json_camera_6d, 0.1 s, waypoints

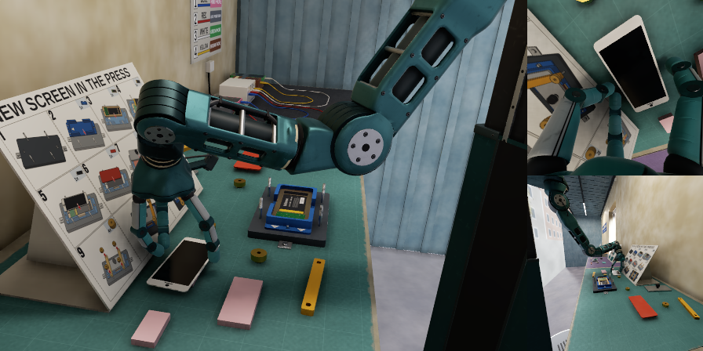R -156 109 714, -5 93 37, 27 37 -89, 52, tips 0 -10 152, 71 41 153, -9 5 153. Base. Camera 408, 5 -93 -37
{"arm": {"position": [-0.156, 0.109, 0.714], "rotation": [0.963, -0.050, 0.266, 0.265, 0.372, -0.890], "gripper": 0.052, "thumb": [0.000, -0.010, 0.152], "index": [0.071, 0.041, 0.153], "middle": [-0.009, 0.005, 0.153]}, "base": [0.000, 0.000, 0.000]}

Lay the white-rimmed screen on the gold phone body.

{"arm": {"position": [-0.155, 0.121, 0.721], "rotation": [0.962, -0.050, 0.270, 0.269, 0.372, -0.888], "gripper": 0.051, "thumb": [0.000, -0.009, 0.153], "index": [0.071, 0.041, 0.153], "middle": [-0.010, 0.006, 0.153]}, "base": [0.000, 0.000, 0.001]}
